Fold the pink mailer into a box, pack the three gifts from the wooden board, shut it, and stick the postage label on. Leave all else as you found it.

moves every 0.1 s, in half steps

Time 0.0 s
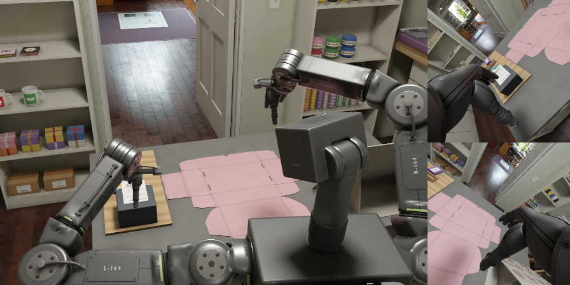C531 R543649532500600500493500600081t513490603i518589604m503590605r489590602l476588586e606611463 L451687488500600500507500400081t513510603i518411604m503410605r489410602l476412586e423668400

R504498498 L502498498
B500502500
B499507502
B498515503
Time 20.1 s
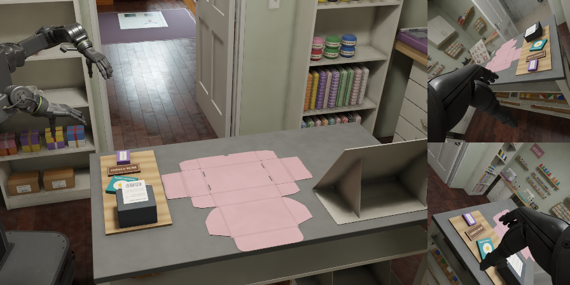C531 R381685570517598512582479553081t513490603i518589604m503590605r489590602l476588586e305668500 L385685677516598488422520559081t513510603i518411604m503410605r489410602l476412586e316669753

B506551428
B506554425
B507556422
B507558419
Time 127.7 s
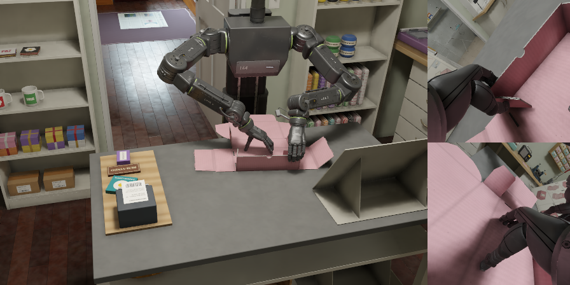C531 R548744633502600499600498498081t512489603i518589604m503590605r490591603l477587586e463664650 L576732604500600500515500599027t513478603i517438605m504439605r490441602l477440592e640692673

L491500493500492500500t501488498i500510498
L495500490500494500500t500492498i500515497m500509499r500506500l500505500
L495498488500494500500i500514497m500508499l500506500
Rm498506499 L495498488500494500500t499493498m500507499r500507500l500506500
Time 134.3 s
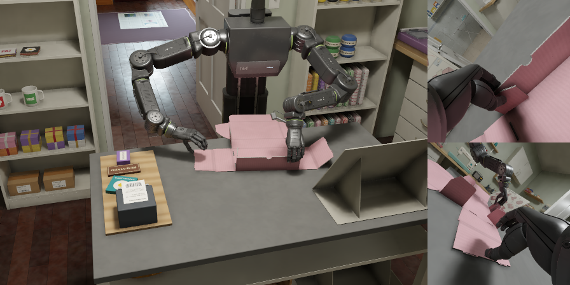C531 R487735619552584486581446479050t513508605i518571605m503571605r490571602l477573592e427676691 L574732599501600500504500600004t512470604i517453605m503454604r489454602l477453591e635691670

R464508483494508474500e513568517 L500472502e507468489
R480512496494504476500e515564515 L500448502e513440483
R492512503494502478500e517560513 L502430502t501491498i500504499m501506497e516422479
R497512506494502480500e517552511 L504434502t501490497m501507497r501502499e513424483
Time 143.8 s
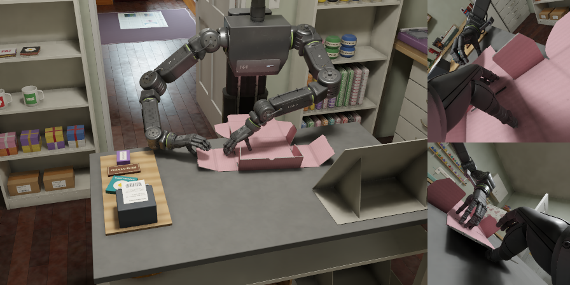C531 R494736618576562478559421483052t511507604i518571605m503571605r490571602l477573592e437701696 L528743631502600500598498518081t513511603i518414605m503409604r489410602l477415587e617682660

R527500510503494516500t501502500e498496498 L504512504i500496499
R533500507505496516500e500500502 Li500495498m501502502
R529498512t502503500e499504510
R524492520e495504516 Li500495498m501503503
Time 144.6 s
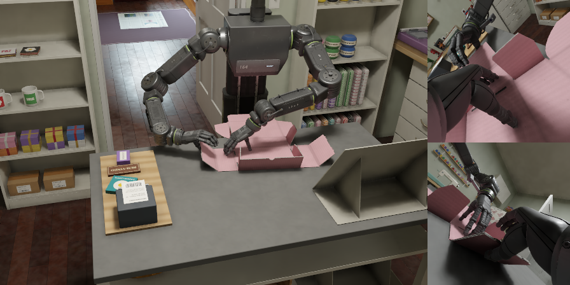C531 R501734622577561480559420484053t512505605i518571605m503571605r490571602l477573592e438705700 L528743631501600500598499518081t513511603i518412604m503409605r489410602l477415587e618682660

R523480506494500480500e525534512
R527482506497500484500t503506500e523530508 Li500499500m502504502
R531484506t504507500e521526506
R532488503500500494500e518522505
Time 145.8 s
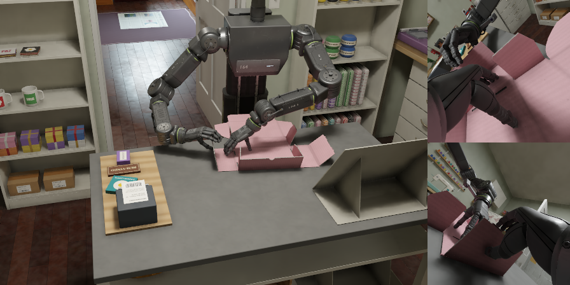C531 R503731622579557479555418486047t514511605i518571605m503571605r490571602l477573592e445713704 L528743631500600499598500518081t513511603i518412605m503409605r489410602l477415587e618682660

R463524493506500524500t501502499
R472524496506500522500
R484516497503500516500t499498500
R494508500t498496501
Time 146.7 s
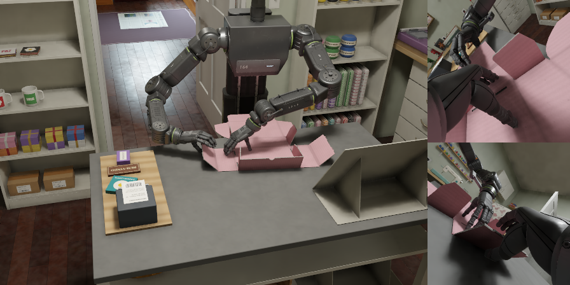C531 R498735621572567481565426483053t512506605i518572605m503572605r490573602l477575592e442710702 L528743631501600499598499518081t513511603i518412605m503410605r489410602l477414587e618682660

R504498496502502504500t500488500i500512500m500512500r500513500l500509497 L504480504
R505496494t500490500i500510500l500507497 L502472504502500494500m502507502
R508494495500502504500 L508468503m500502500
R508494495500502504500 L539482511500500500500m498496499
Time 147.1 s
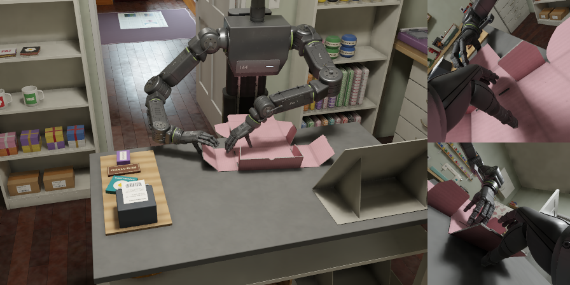C531 R499735620570569481566427481076t512495605i518584605m503583605r490584602l477583588e442709702 L529739631503600500598497518081t513511603i518412605m505416607r489410602l477414587e618680660

R508496495500502506500m500501500 L576494516m498495498
R508496495 L600504520500500504500e591496531
R508496495500500504500 L610508521m500498499e595496538
R506496496500500504500 L610508523500502504500e594496545
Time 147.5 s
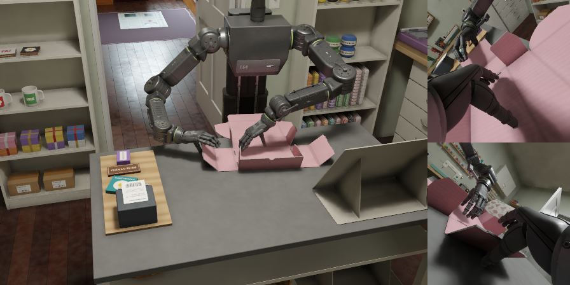C531 R500734619568571481568429481077t512495605i518584606m503584605r490584602l477584588e441708701 L545740634501600500598499518081t513511603i518412605m503411605r489410602l477414587e632679664

R506496496500502504500 L604508522m500499500e586498547
R504496496500502504500 L574504516
hold
hold
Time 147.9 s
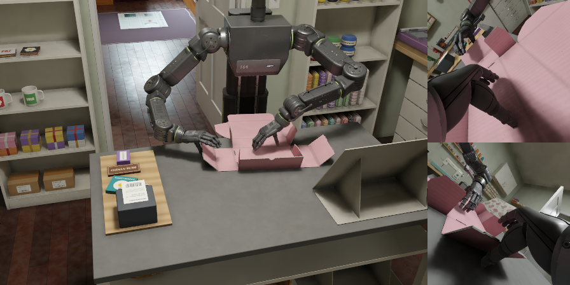C531 R500734618567572481569431480077t512495605i518584606m503584605r490584602l477584588e441708700 L556741636500600500598500517081t513511603i518412605m503410605r489410602l477414587e644679670

hold
hold
R512500503 L500510502
R522502504 L500518502
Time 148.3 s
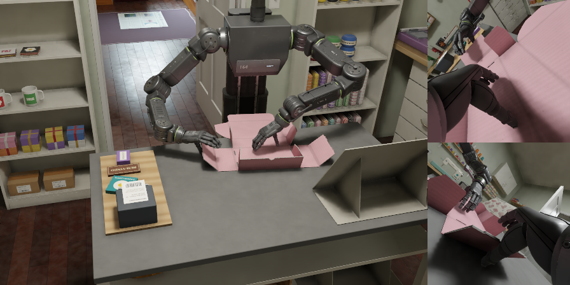C531 R501734618567572481569431480077t512495605i518584606m503584605r490584602l477584588e441708700 L556741636500600500598500517081t513511603i518412605m503410605r489410602l477414587e644679670

R531506506 L500526502
R533506505 L500524502
R535502505500502496500 L500516502
R532496503497504492500 L502514504500500500500
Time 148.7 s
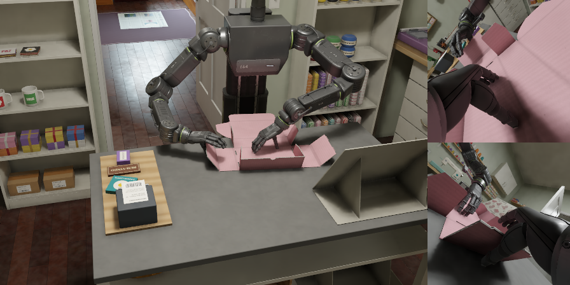C531 R506735618567571480568430480077t512495605i518584606m503584605r490584602l477584588e443710700 L556744636499600499598501517081t513511603i518412605m503411604r489410602l477414587e643681671

R524488502497504490500 L500514502
R514478501497506488500t500500499
R508466501497506488500 L500512502m500500502
R508460503495506488500e495500512 Lm500499502
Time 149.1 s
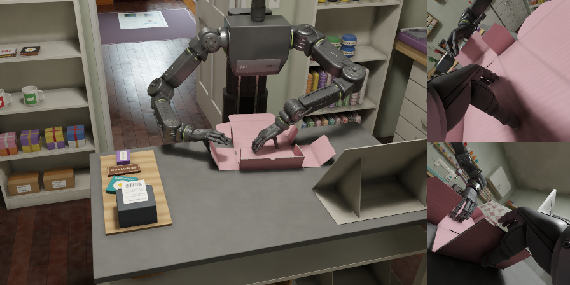C531 R509731618571566477563425479077t512494604i518584606m503584605r490584602l477584588e444712701 L556744636498600499598502517081t513511603i518412605m503411604r489410602l477414587e643681671

R512456503495508486500e495500512
R520452504495508484500
R529450506495510484500t501502501 Lt499498501
R535450507495510484500t501503501 Lm500498502
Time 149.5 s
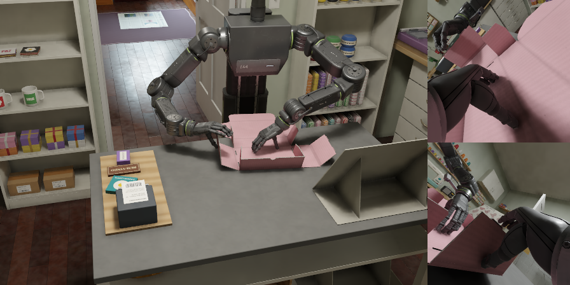C531 R513722619575559471555420478079t512492603i518584606m503584605r490584602l477584588e444712704 L556744636498600499598503517081t513511603i518412605m504411605r489410602l477414587e644681671

R543454507495508484500t502504501
R549462506495506486500
R555470506t502505502 Lm500497501
R555478506
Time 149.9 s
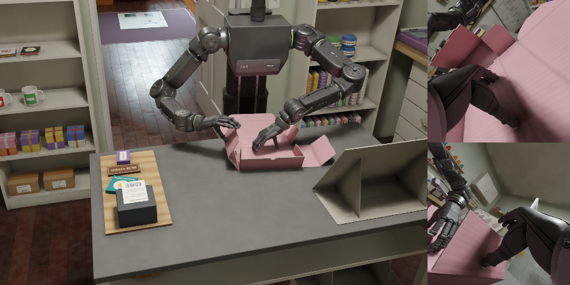C531 R521716620577554467549416479077t512494604i518584606m503584605r490584602l477584588e446715705 L556744636497600499598503518081t513511603i518412605m503411606r489410602l477413586e644681671

R541488505t502505501
R516494501
R475494494e492494503
R437490487e480484506
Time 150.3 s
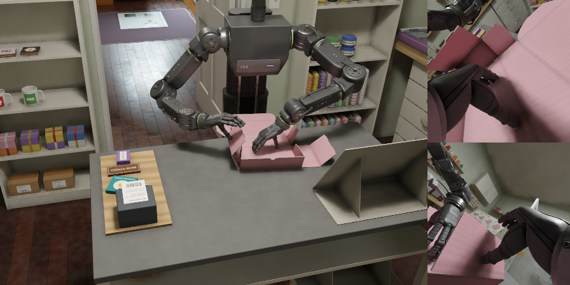C531 R522714619578554467549416479074t513498605i518584606m503584605r490584602l477584588e447715704 L556744636497600499598503517081t513511603i518412605m504411606r489410602l477413586e644681671

R411492485500500500500t501500500e473478508 Lm499497500
R405496486500500502500t501499500e473476508
R429498492e480482506
Rt499498500e492490501
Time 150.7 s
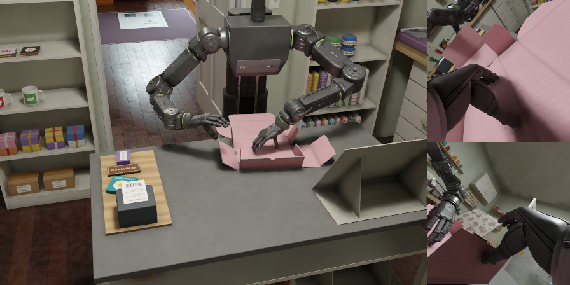C531 R508713618577554467550416479074t514497605i518584606m503584605r490584602l477584588e442711705 L556744636497600499598503517081t512511603i518412605m503411605r489410602l477413586e644681671

Rt499498500
Lm500496501
Lt500498501
hold
hold
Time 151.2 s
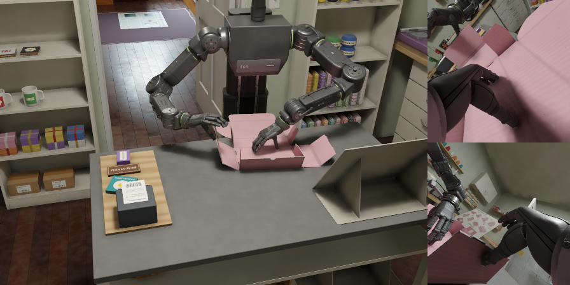C531 R508713617577554467550416479076t513495605i518584606m503584605r490584602l477584588e442711705 L556744636497600499598503517081t513510603i518412605m503411605r489410602l477413586e644681671

R498502498 Lt500499500
R496504498
Lm499496500
hold
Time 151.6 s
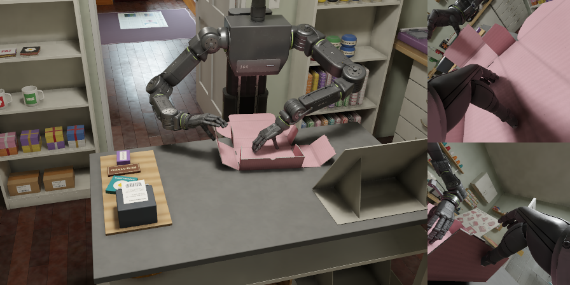C531 R507714617577554467550416479076t513495605i518584606m503584605r490584602l477584588e442711705 L556744636497600499598503517081t513510603i518412605m503411605r489410602l477413586e644681671

hold
R494460497504490520500t500497500i500503500m500503500r500503500l500502499 L500498502t500496501i500502500m500499500r500502500l500502501
R495424492507482540500t500494499i500505499m500506500r500505500l500504498 L500486502t500491501i500508500m500507500r500508500l500506503
R527418492510476553500r500505500l500504498 L500476500t500488501i500512500m500512500r500512500l500510505
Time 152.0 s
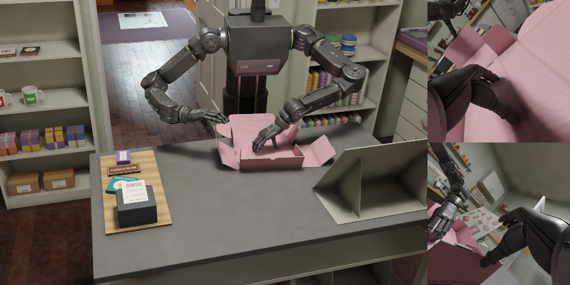C531 R507707616571565473562424480081t513491604i518588605m503588605r490588602l477586587e438704701 L556743636499600500598501517076t513505604i517418606m503414605r489415602l477419589e644681671

R568442496511476557500 L500466502m500512500r500512500l500511503
R602470500509476559500 L511452507i500510500m500512500r500512500l500512502
R616492501509478559500 L523436510t500497499i500506500m500512500r500512500l500506500e522458504
R620510500509478559500 L533420513498502498500t500497498i500506500m500511500r500505500l500504500e535452513
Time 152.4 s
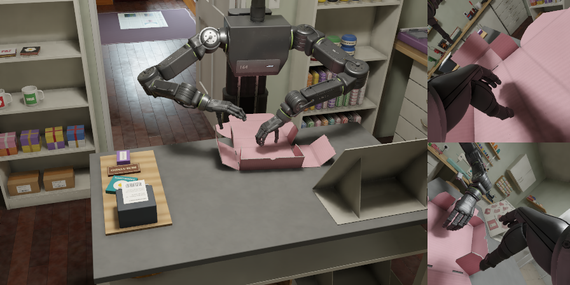C531 R523703616547588487587452487081t513489603i518589604m503590605r490590602l477588586e438692683 L558734636500600499598500517054t513496605i518430605m503430605r489430602l477431592e646676671

R618524500509476559500 L539412517496502498500t500491500i500505500m500505500r500505500e542450521
R610542499509476559500 L548414524494504498500t500493500i500505500e549456532
R600560502507476558500e606484401 L559424533492506499500t501477497i500514499m500507499e556460544
R583578503506480550500e594482422 L570442544490506499500t500498500i500501500m500501500e563468559
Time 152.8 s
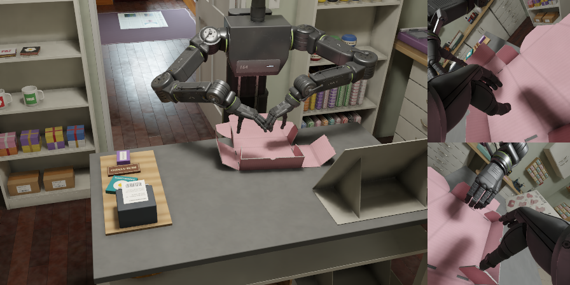C531 R540712615515599498599485499081t513489603i518589604m503590605r490590602l477588586e454690663 L567720640501600495599500515030t513481604i518440605m503436605r489433602l477432592e654668676

R567592507505482542500e578488444 L577458556490506499500t500493499i500503500m500503500e568476573
R549602506502490526500e558506469 L577480564490506499500t499508500i500494500m500498500
R539606507 L576500568490508499500t500505500
R533608505 L562526571490508497500m500498500
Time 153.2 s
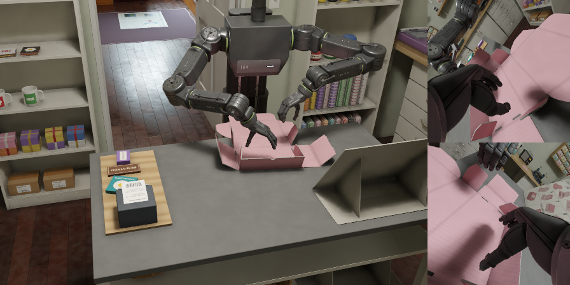C531 R548730616500600501600500505081t513489603i518589604m503590605r490590602l477588586e465690656 L580717650500599488599501511038t513486604i518435605m503435605r489433602l477432592e666665690

R529604506 L544544571492506497500
R520574504 L524538552494504498500
L510522527
hold
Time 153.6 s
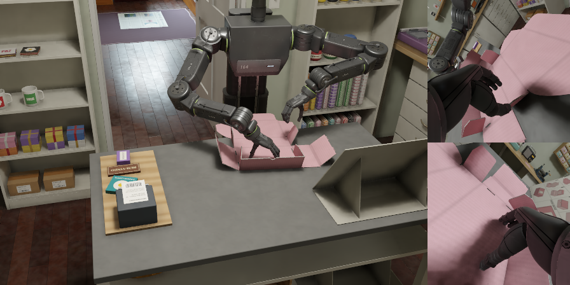C531 R552741616500600500600500505081t513489603i518589604m503590605r490590602l477588586e470696657 L585722658501599484600501509040t513487604i518434605m503434605r489433602l477432592e672667700

hold
hold
hold
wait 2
R498498504 L498500500
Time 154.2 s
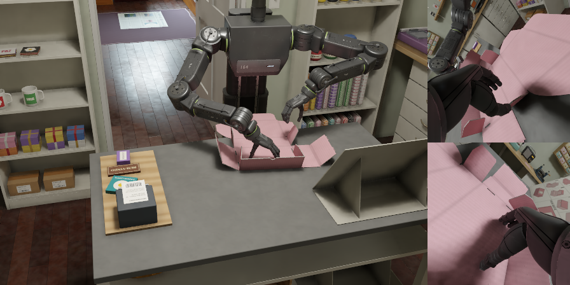C531 R552742616500600500600500505081t513489603i518589604m503590605r490590602l477588586e470696657 L585722658501599484600500509040t513487604i518434605m503434605r489433602l477432592e672667700

hold
hold
R500498502 L498500502
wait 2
R502504502500498500500 L510508503
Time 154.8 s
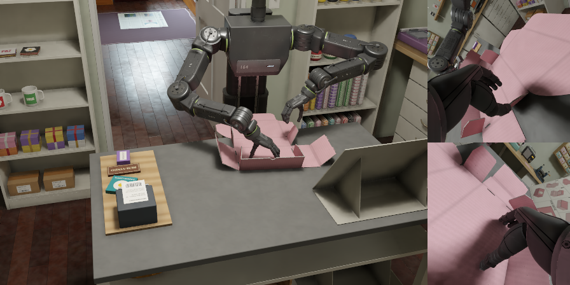C531 R552741616500600500600500505081t513489603i518589604m503590605r490590602l477588586e470696657 L585723658501599484600500509040t513487604i518434605m503434605r489433602l477432592e671667700

R504508504 L522516502500498498500
R506512503 L522528502
R506514503 L512534501
R506514503500498500500 L502540502
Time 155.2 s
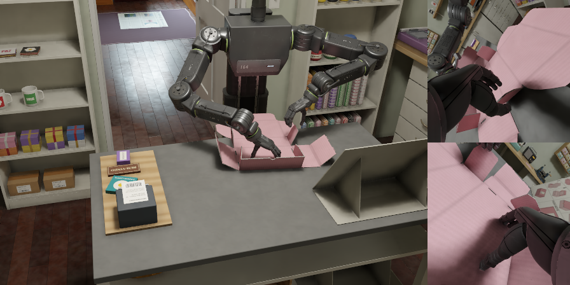C531 R553743617500600500600500506081t513489603i518589604m503589605r490590602l477588586e471697657 L588728658502599484600500510040t513487604i518434605m503434605r489433602l477432592e672668702

R506514503 L496538500
L486526499
R502514504 L476510498
Rm500503501 L466498497
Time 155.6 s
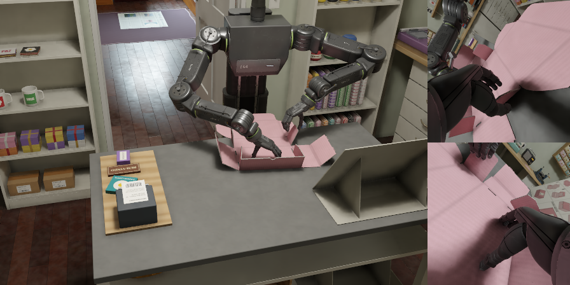C531 R554744617502600500600498506081t513489603i518589604m503587605r490590602l477588586e471697657 L585732658502599484600500510040t513487604i518434605m503434605r489433602l477432592e671671700

Rm501504501 L466496497
Rm501505501 L474496498
Rt499501500
Rm500506501
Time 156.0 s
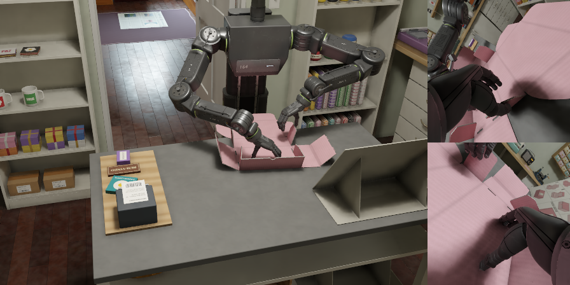C531 R554744617502600500600498506081t513489603i518589604m503587605r490590602l477588586e471697657 L581731657502599484600499510040t513487604i518434605m503434605r489433602l477432592e669672696

hold
Rm500507501
hold
Rm501508500
L502500500
L504500500
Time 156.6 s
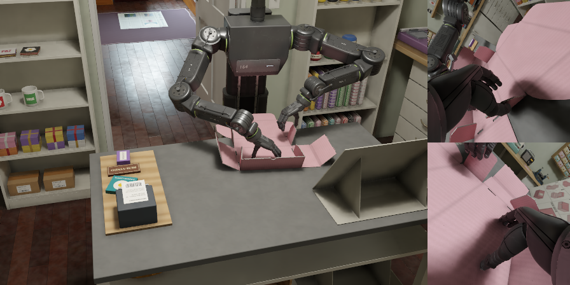C531 R554744617503600500600497506081t512490603i518589604m503589606r490590602l477588586e471698658 L581731657502599484600500510040t513487604i518434605m503434605r489433602l477432592e669672696

Rm500507499
hold
Rm500507499
Rt501500500
hold
Lt500499500i500502500m500497500r500496500l500497500
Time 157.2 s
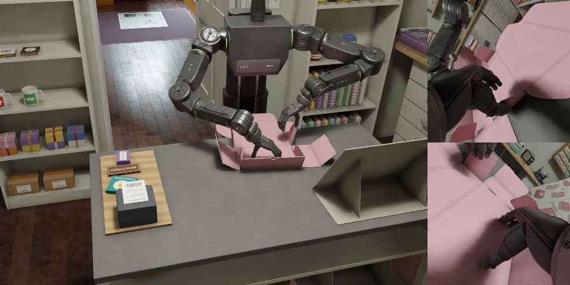C531 R554744617502600500600498506081t513490603i518589604m503590605r490590602l477588586e471698657 L581731657502599484600500510040t513487604i518434605m503434605r489433602l477432592e669672696

Lt501486500i501506501m500491500r500492500l502501501
Rt501501499 Lt501486501i501508500m500492500l502501501
Rt501502500 Lt501485500i501508500l501500501
Rt501504501 Lt502484498i500509499l500497500
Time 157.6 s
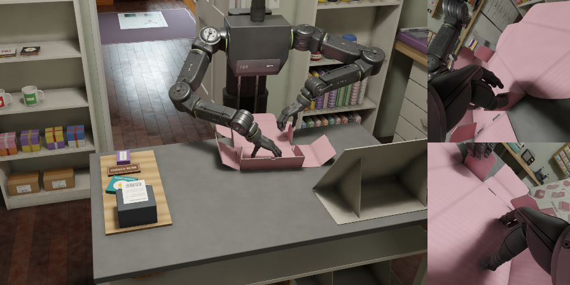C531 R554744617502600500600498506081t513490602i518589604m503591605r490590602l477588586e471698657 L581731657502599484600500510025t514472605i519443605m503426605r489426602l479431593e669672696

Rm500504501 Li500509499l499495499
Rt500503501 Li499509498l499494499
Li499509497
Rt500502500 Li499509497
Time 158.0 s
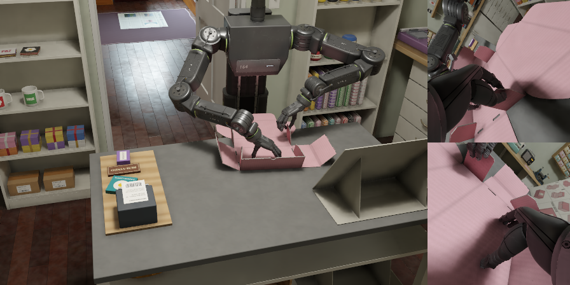C531 R554744617502600500600498506081t513492603i518589604m503591605r490590602l477588586e471697657 L581731657502599484600500510013t515464603i518452604m503426605r489426602l477424591e669672696

Rm500503500 Lt500496498i499509497
Lt500492496i499509497
Lt499490496i500509497
Lt499487495i500510496
Lt499485493i500511495
Rm500502501 Lt499484493
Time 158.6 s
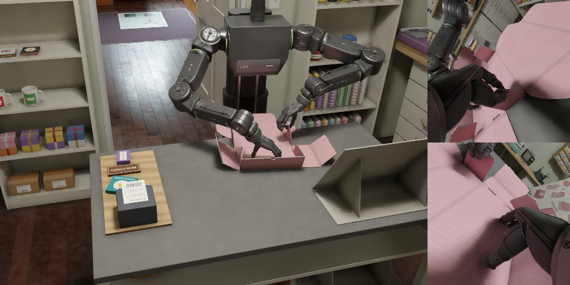C531 R554744617502600500600498506081t513492603i518589604m503591605r490590602l477588586e471697657 L581731657502599484600500510012t514464603i519453604m503426605r489426602l477424591e669672696

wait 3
Rm500502500
hold
hold
Rm500501501 L504496498502498500500
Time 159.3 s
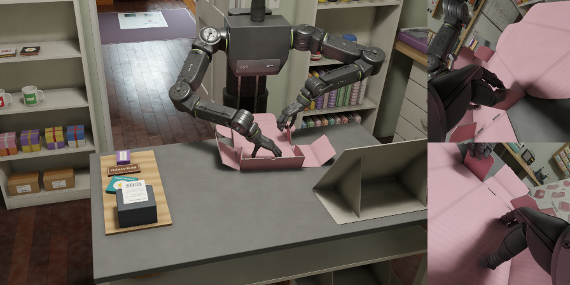C531 R554744617502600500600498506081t513492603i518589604m503591605r490590602l477588586e471697657 L582731657502599484600500510011t514463603i520453604m503426605r489426602l477424591e669672696

Rm500501501 L505492494504496500500
L507488485510496499500
L504486480514494499500
L504484470520494498500e485482469
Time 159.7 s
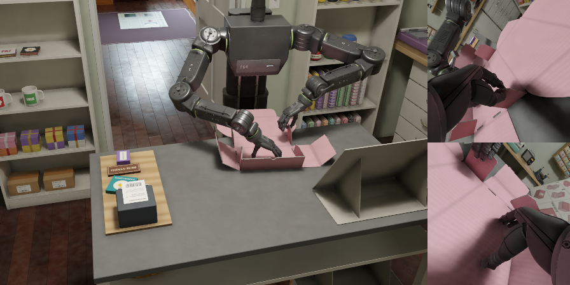C531 R554744617502600500600498506081t513492603i518589604m503591605r490590602l477588586e471697657 L582730655503599489599499512011t515463603i520453604m503426605r489426602l477424591e668671695

L503484462526494498500
Rm501500501 L504484450532492499500
L505486441536492501500
Rm503499501 L507492435538490503500
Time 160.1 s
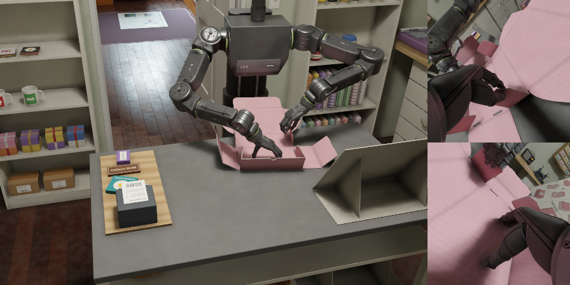C531 R554744616502600499600498506081t513493603i518589604m501592605r490590602l477588586e472697657 L583728648504600508599495516010t515462603i521453604m503426605r489426602l477424591e664669688

Rm504498501 L506500431539490507500
Rm504497501 L507510433539488511500
L509520437536490517500
Rm505496501 L510526447532488523500
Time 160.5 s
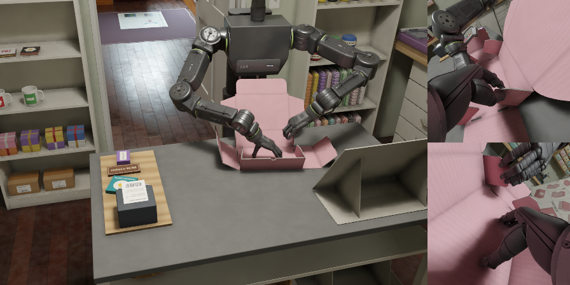C531 R554744617502600499600499506081t513493603i518589604m501592605r490590602l477588586e472697657 L584727638497595531598497521010t514462603i521453604m503426605r489426602l477424591e658672681

Rm505495501 L509528459528486528500
L508524475520484526500
Rm504494502 L507520485512484523500
R496512504m504494502 L505516494508486521500
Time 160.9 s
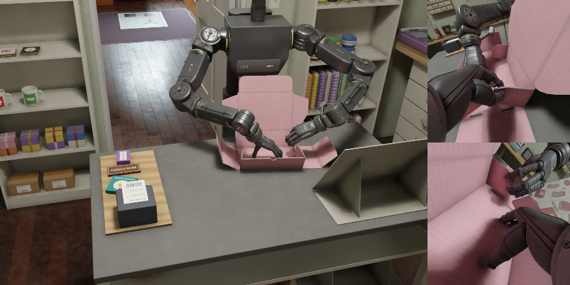C531 R554744616501600500600499506081t513493603i518589604m503592604r490590602l477588586e472697657 L585730632479588543595508530009t513460602i521452604m503426605r489426602l477424591e655679680

L505516494506486522500
Rm504493502 L505518490504484526500
L507522485502482528500e499534514
Rm504492502 L507526487500486524500
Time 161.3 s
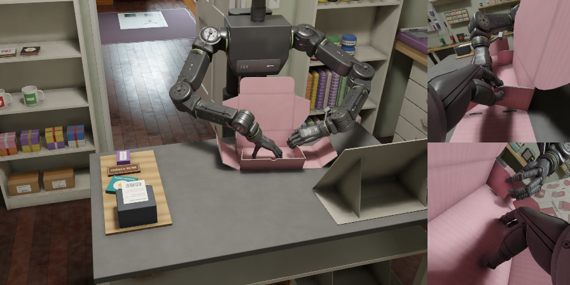C531 R554744616502600500600499506081t513493603i518589604m503592605r490590602l477588586e472697657 L585732630462582543590521538008t513460602i521452604m503426605r489426602l478424591e655684682

L505528492497492516500t498502501
Rm503491502 L502526498493502509500t498504501l498499500
L498528504488508501500l496499500
Rm503490502 L499528508486510497500t500501500i497511495l493499500
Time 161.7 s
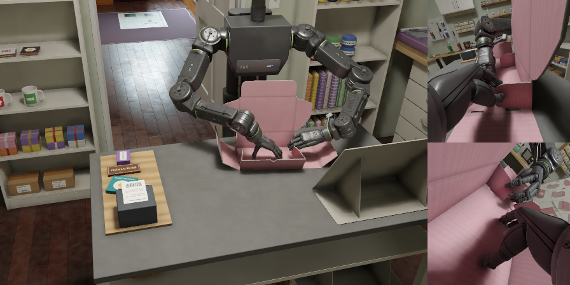C531 R554744616502600499600498506081t513493603i518589604m504592605r490590602l477588586e472697657 L585735629455580540587530538011t510464603i520454603m503426605r490425602l480423591e654688683

L499528510484510495500t502496498i497509496l493500501
Rm502490503 L501526510484510495500t503492496l493502501
Rm502489503 L501526510486510495500t505489495l493503501
L501526508490510495500
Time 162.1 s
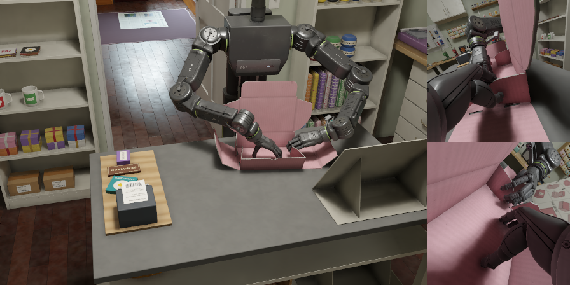C531 R554744616502600499600498506081t513493603i518589604m504592605r490590602l477588586e472697657 L585738630459585534590532529008t511460600i519452604m503426605r490425602l477422591e654689684

L499524508492508497500
Rm502488502 Lt501504504l504501500
Rm501488502 L499518508t501506505l505500500
Lt501506505l504500500
